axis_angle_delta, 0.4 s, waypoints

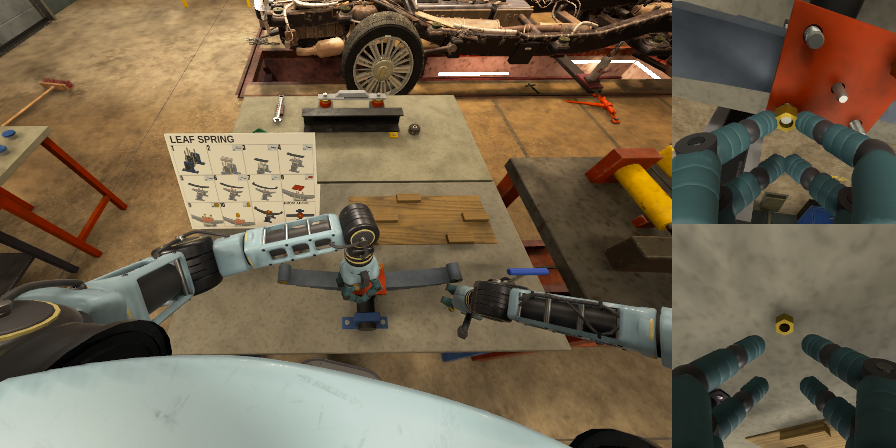R 389 -289 50, 28 -8 -96, 28 96 0, 26, tips 18 -21 131, 19 21 131, -19 20 131, -19 -20 131. L 323 -3 162, -24 -12 -96, 46 -89 -1, 11, tips 18 15 130, 19 -12 130, -19 -5 128, -19 7 128. Base. Head 12 57. Camera 122 12 775, 53 11 -84, 20 -98 0

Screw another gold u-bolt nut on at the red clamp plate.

right position: 0.0 0.0 0.0; gripper: 2.6; thumb: 0.0 0.0 0.0; index: 0.0 0.0 0.0; middle: 0.0 0.0 0.0; ring: 0.0 0.0 0.0
left position: 0.0 1.7 -0.2; rotation: 0.00 0.00 -1.00 57.3; gripper: 0.0; thumb: 0.0 -0.8 -0.3; index: 0.0 1.2 -0.5; middle: 0.0 0.5 -0.2; ring: 0.0 -0.5 -0.2
base: 0.0 0.0 0.0
head: -0.1 0.0
